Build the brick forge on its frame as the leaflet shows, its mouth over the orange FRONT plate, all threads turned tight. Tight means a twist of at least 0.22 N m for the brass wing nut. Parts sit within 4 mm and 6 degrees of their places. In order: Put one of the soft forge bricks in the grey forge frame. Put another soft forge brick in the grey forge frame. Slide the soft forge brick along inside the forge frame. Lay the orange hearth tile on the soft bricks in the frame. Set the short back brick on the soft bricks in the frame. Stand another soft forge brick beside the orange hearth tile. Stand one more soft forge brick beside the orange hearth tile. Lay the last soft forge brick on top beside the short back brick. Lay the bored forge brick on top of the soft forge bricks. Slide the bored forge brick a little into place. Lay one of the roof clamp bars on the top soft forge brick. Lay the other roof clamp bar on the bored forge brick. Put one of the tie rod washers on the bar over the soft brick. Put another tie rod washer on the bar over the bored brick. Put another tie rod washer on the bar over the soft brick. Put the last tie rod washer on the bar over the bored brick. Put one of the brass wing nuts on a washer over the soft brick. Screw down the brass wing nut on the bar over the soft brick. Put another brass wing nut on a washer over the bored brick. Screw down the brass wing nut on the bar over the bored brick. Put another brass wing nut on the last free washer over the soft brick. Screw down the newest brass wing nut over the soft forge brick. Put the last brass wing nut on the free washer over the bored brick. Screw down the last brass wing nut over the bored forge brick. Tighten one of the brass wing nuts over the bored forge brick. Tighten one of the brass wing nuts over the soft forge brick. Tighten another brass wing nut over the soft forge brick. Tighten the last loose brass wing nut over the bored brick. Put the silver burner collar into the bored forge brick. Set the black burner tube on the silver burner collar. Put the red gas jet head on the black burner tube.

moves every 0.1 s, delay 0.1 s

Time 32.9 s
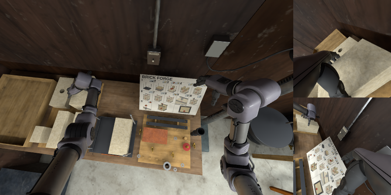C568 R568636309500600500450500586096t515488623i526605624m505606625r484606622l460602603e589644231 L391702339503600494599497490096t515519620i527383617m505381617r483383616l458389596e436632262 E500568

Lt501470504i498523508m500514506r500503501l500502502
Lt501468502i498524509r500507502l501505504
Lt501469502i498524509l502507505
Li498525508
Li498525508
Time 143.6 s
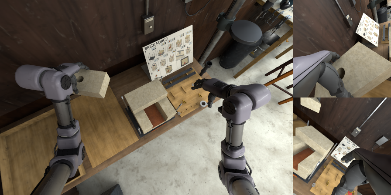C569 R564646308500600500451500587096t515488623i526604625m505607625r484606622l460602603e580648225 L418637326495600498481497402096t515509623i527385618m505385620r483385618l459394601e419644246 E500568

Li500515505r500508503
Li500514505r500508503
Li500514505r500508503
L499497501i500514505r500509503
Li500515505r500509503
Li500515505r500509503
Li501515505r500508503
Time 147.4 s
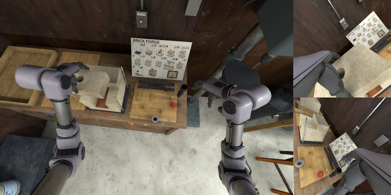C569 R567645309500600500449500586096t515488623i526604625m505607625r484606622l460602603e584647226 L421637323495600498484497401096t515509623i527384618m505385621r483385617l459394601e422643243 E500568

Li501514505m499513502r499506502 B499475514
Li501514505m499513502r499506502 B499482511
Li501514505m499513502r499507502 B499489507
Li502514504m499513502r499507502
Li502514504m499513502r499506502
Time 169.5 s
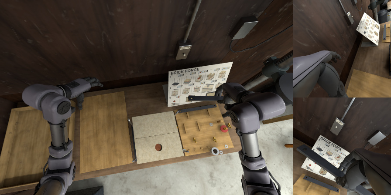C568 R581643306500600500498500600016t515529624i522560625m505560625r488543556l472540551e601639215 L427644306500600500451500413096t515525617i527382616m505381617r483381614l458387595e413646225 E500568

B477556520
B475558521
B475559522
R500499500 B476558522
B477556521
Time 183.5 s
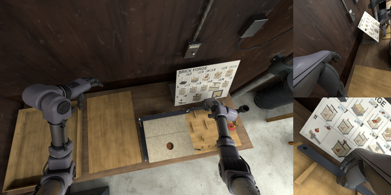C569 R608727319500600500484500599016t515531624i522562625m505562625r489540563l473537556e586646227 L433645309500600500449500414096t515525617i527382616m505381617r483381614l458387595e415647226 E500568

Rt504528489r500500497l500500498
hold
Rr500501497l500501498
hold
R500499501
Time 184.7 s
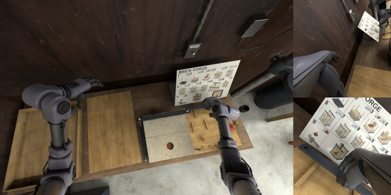C569 R608720319500600500484500599016t515531624i522563625m505562625r488542556l472540551e588646223 L433645309500600500449500414096t515525617i527382616m505381617r483381614l458387595e415647226 E500568

R498442499
R496442498500501500500
R493444496500502501500
R490445494500502501500
R488445492500503500500
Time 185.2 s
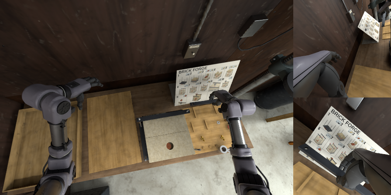C569 R606691318500600500486500599016t515531624i522563625m505562625r488543556l472540551e598643214 L433645309500600500449500414096t515525617i527382616m505381617r483381614l458387595e415647226 E500568

R485446490499504500500
R482447488499504501500
R480449487500505501500
R477450485500506500500
R477453485499506500500
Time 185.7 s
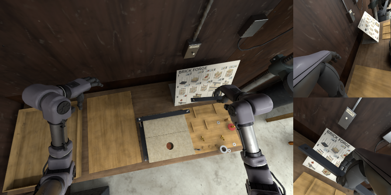C569 R597662312500600500493500600016t515531624i522563625m505562625r488543556l472540551e605639210 L433645309500600500449500414096t515525617i527382616m505381617r483381614l458387595e415647226 E500568

R481462488499504501500
R486472491499503501500
R492484495
hold
R500498501500500500500
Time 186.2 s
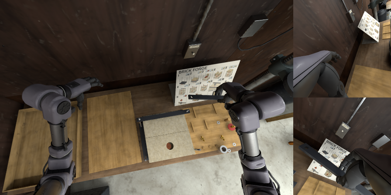C569 R588645306500600500501500600016t515531624i522563625m505562625r488543556l472540551e602641214 L433645309500600500449500414096t515525617i527382616m505381617r483381614l458387595e415647226 E500568

hold
hold
B499501500
B495503502
B487508505
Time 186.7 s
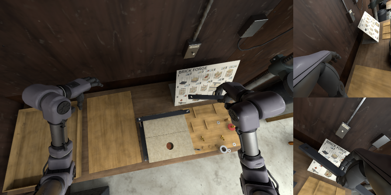C569 R588645306500600500501500600016t515531624i522563625m505562625r488543556l472540551e601641215 L433645309500600500449500414096t515525617i527382616m505381617r483381614l458387595e415647226 E500568

B477513507
B468518510
B460523513
B453527515
B449529516
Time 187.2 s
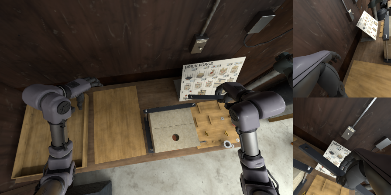C569 R583640307500600500499500600016t515531624i522563625m505562625r488543556l472540551e598636216 L428640306500600500451500413096t515525617i527382616m505381617r483381614l458387595e412642223 E500568

Rt503527489i499485495 B445531518
B444532519
B444532518
B444532518
B446530518
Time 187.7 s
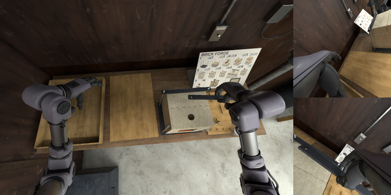C568 R584644305500600500500500600016t515531624i522563625m505562625r488543556l472540551e598640214 L429644307500600500450500413096t515525617i527382616m505381617r483381614l458387595e412646224 E500568

B453527516
B459524513
B465520511
B472515509
B482510506
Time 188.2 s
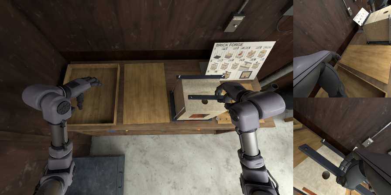C569 R586642301500600500500500600016t515531624i522563625m505562625r488543556l472540551e600638211 L431642303500600500450500413096t515525617i527382616m505381617r483381614l458387595e414644220 E500568

B492505503
hold
hold
hold
hold
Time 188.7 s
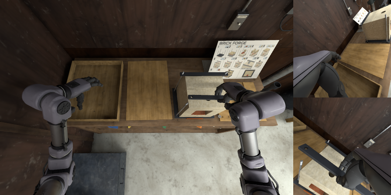C569 R587643304500600500500500600016t515531624i522563625m505562625r488543556l472540551e601639213 L432643306500600500450500414096t515525617i527382616m505381617r483381614l458387595e414645223 E500568

R499511498
R499522497
R498525497
R499519499
R500511500
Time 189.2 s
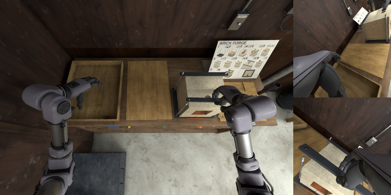C569 R586651303500600499500501600016t515531624i522563625m505562625r488543556l472540551e597642208 L432643306500600500450500414096t515525617i527382616m505381617r483381614l458387595e414645223 E500568

R501505501
R501501501
hold
hold
hold
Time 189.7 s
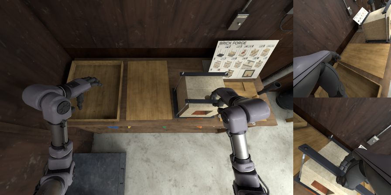C569 R586655303500600500500500600016t515531624i522563625m505562625r488543556l472540551e595643207 L432643306500600500450500414096t515525617i527382616m505381617r483381614l458387595e414645223 E500568

hold
hold
Rt502527489i499485494m500486494
R501498500
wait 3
R501502501500499501500
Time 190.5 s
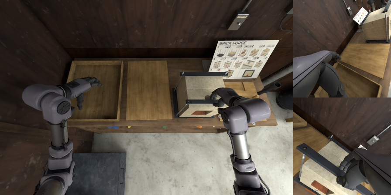C569 R586655303500600500500500600016t514531624i522562625m505563626r488543556l472540551e595643206 L432643306500600500450500414096t515525617i527382616m505381617r483381614l458387595e414645223 E500568

R502505500499498502500
R502506500499498501500
R501504501
R499501501
hold
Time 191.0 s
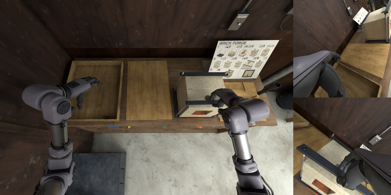C569 R587658303498600499498501600016t514531624i522562625m505563626r488543556l472540551e597642205 L432643306500600500450500414096t515525617i527382616m505381617r483381614l458387595e414645223 E500568

R500498500
hold
Rt504527489
hold
hold
R500501500
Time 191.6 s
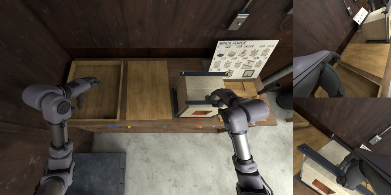C569 R587658303498600499498501600016t514531624i522562625m505563626r488543556l472540551e597642205 L432643306500600500450500414096t515525617i527382616m505381617r483381614l458387595e414645223 E500568

R500503500500501499500
R500504500
R499504501500502499500
R500505501500502499500
R499504500500501499500
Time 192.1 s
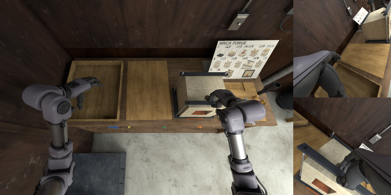C569 R587660303499600499500501600016t515531624i522562625m505562626r488543556l472540551e593644205 L432643306500600500450500414096t515525617i527382616m505381617r483381614l458387595e414645223 E500568

R500504500
R500504500
R501504500
R501504500
R500504500
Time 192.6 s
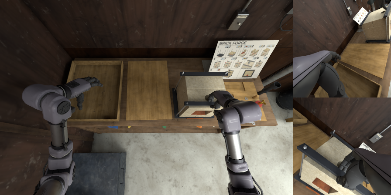C569 R587664303500600498501502600016t515531624i522562625m505562626r488543556l472540551e591645204 L432643306500600500450500414096t515525617i527382616m505381617r483381614l458387595e414645223 E500568

R500504500
R500504501
R500503501
R500501500
Rt505528489
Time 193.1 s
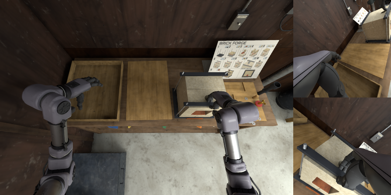C569 R587666303500600499501501600016t515531624i522562625m505562625r488543556l472540551e589646204 L432643306500600500450500414096t515525617i527382616m505381617r483381614l458387595e414645223 E500568

hold
hold
R500503500t502518494i499491497m500492497
Rt500503500i500498500m500498500
Rt499500500i500501500m500501500
R500502499t500501499i500502500
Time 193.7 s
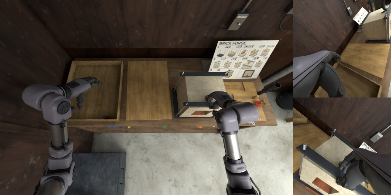C569 R587666303500600499501501600018t515528625i522561625m505561625r488543556l472540551e589646203 L432643306500600500450500414096t515525617i527382616m505381617r483381614l458387595e414645223 E500568

Rt500501499m500503500
R500499499i500503500
R500491500t501498500i501506501m500506501
R500484500t501493500i501510501m500509501r500499504l500499504
R500487500t500494500i501507501m500507500r500499505
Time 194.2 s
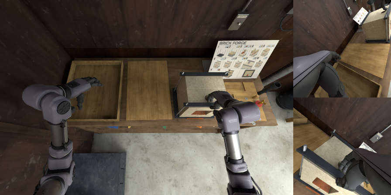C569 R587663303500600499501501600024t515527624i522566625m505566625r488543556l472540551e590646204 L432643306500600500450500414096t515525617i527382616m505381617r483381614l458387595e414645223 E500568

Ri500503500r500499506l500499505
Rr500499505l500499505
Rr500499505
Rl500499503
Rt500497501i500505502m500496498
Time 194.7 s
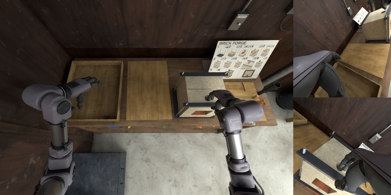C569 R587661303500600499501501600035t515522624i523571625m505572625r489540565l473538558e591645205 L432643306500600500450500414096t515525617i527382616m505381617r483381614l458387595e414645223 E500568

Rt500487502i502516503m500483487
Rt500475501i502527501m500476471
Rt501472498i503527497m500477456
Rt501479497m500488467
Rt500489497
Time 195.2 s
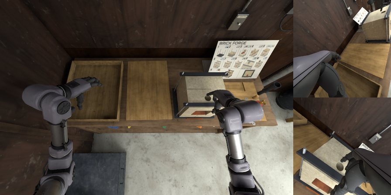C569 R587661303500600499501501600061t515495625i525599626m505544587r489540566l473537559e591645205 L432643306500600500450500414096t515525617i527382616m505381617r483381614l458387595e414645223 E500568

Rm500499494
Rm500500495
hold
Rm500501498
hold
hold
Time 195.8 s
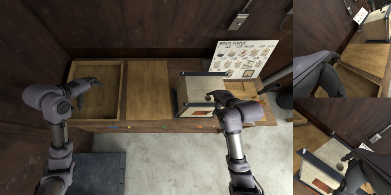C569 R587661303500600499501501600069t515488623i525600626m505544574r489540566l473537559e591645205 L432643306500600500450500414096t515525617i527382616m505381617r483381614l458387595e414645223 E500568

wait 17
R500485500t500509502i500499500
R501469500t500512502i500496500
R504457502t500514501i499494500
R507454503500501500500t500512496i500496499
R520461508500502500500t500510492i500497498
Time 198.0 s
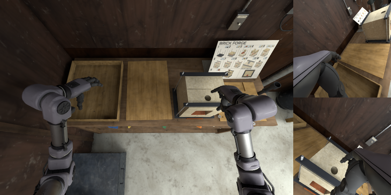C569 R588647303501600499501501600052t515501625i525593628m505544574r489540566l473537559e598641209 L432643306500600500450500414096t515525617i527382616m505381617r483381614l458387595e414645223 E500568

R534474513500502500500t500509488i500496497
R543493517500503500500t500509487i499493493
R544511518500504501500t500510491i499491489
R544521515501504501500t500510495i499491486
R544524511501504500500t500503499i499491490
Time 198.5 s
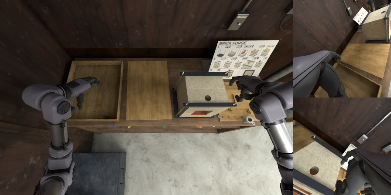C569 R607641311500600498507501600030t515517609i524582617m505544574r489540566l473537559e622620212 L432643306500600500450500414096t515525617i527382616m505381617r483381614l458387595e414645223 E500568

R543528502501504500500t500503500i499491495
R540531493501504500500t500502500i500500501
R538533483501505500500t501510498i500495498m500500498r500500499l500500499
R533535476501505500500t500502500i500497499m500500501r500500501l500500501
R526538476501504500500t500500499i499494498m500499500r500499500l500500501
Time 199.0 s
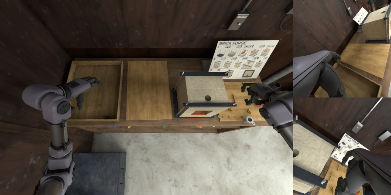C569 R629657308500600499515501599017t516526608i523573610m505544573r489540565l473537559e632606203 L432643306500600500450500414096t515525617i527382616m505381617r483381614l458387595e414645223 E500568

R521542480501503500500t500504499i499491497m500500498r500500498l500501498
R514547486500502500500t500498500i500499500m500501500r500499500l500501500
R508551492t500502500i500497500m500500499r500500499l500500499
R502553497500501499500t500496501i501504502m500500502r500500502l500499501
R500551499
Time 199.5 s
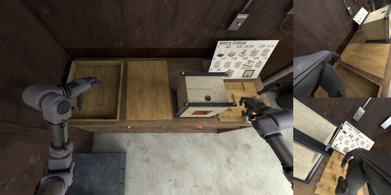C569 R638682300499600500519500598014t516526608i523566609m505544573r489540565l473538559e627614196 L432643306500600500450500414096t515525617i527382616m505381617r483381614l458387595e414645223 E500568

R499551500l500500501
R499552501
R499552501
R499550500
R499542500
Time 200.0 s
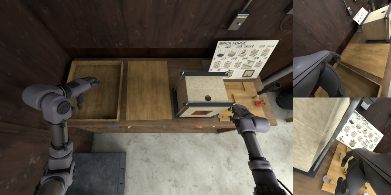C569 R638711300500600500519500598018t516523608i523569609m505544574r489540566l473538560e608635203 L432643306499600500450500414096t515525617i527382616m505381617r483381614l458387595e414645223 E500568

R500530501
R501518501
R500509500500500500500
hold
hold
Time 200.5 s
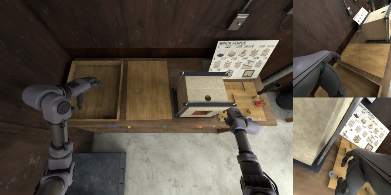C569 R638723300500600500519500598018t516523608i523569609m505544574r489540566l473538560e600640211 L432643306500600500450500414096t515525617i527382616m505381617r483381614l458387595e414645223 E500568

hold
R495509500
R491518501
R492520501
R497516501
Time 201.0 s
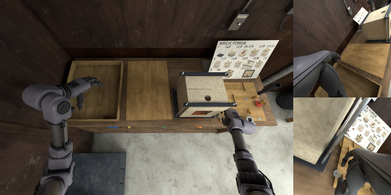C569 R635727300500600500519500598018t516523608i523569609m505544574r489540566l473538560e598641213 L432643306500600500450500414096t515525617i527382616m505381617r483381614l458387595e414645223 E500568

R500511500
R500507500
hold
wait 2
Ri500501501
R500502500
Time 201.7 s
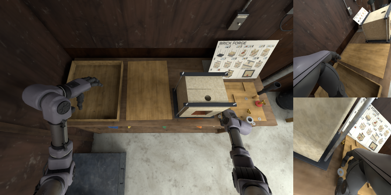C569 R635732300500600500519500598018t516523608i523569609m505544574r489540566l473538560e595642217 L432643306500600500450500414096t515525617i527382616m505381617r483381614l458387595e414645223 E500568

hold
Rt499500501
Rt500503501i500498501
R500501499t500505501i500496501
Rt500505500
Ri500495500
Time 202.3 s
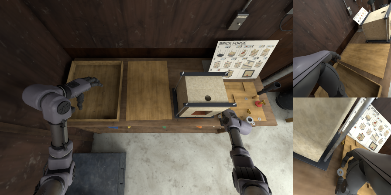C569 R635732300500600500519500598013t516526609i523566610m505544574r489540566l473538560e595642217 L432643306500600500450500414096t515525617i527382616m505381617r483381614l458387595e414645223 E500568

Ri500495500
Rt500501500i500495500
R500502499t500502500i500495500
Rt500503500i500496500
Rt500499500i500500501
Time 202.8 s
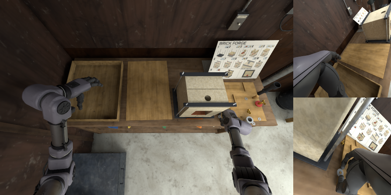C569 R635732300500600500519500598008t516529608i522559609m505544574r489540566l473538560e595642217 L432643306500600500450500414096t515525617i527382616m505381617r483381614l458387595e414645223 E500568

Rt500502499i500498499m500500499r500500499l500500499
Rt500504499i500497498m500500497r500500497l500500497
R499502499t500504499
Ri500496499m500500497r500500497
Rt500504499m500500497r500500497l500500498
Rm500500497l500500498
Rm500500497r500500497l500500498
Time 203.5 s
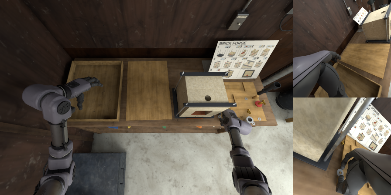C569 R635732300500600500519500598008t516529608i522559609m505544570r489540562l473538556e595642217 L432643306500600500450500414096t515525617i527382616m505381617r483381614l458387595e414645223 E500568

Rm500500497r500500497l500500498
R499500499
R499496499m500500497r500501498l500501498
R500486499
R501472500
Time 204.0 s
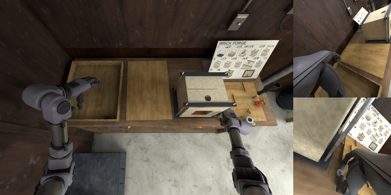C569 R635731300500600500519500598007t515529608i522559610m505544566r489540558l473538553e596642216 L432643306500600500450500414096t515525617i527382616m505381617r483381614l458387595e414645223 E500568

R501461500
R500451501m500501500r500501499l500501499
R500446501
R500445500
R500444500
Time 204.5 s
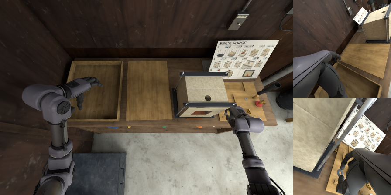C569 R635709300500600500519500598008t515529608i522559610m505544565r488542557l472539552e606637203 L432643306500600500450500414096t515525617i527382616m505381617r483381614l458387595e414645223 E500568

R500445500
R500444500
R501444500
R497446504500498501500
R491450512500495501500
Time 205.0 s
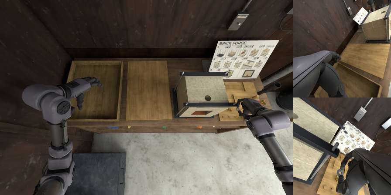C569 R635679300501600500519500598008t515529608i522559610m505545565r488542557l472540552e626616195 L432643306500600500450500414096t515525617i527382616m505381617r483381614l458387595e414645223 E500568

R485463521500492501500
R478479530500488500500
R471491537500485500500
R467495542500484500500
R466495544500482500500
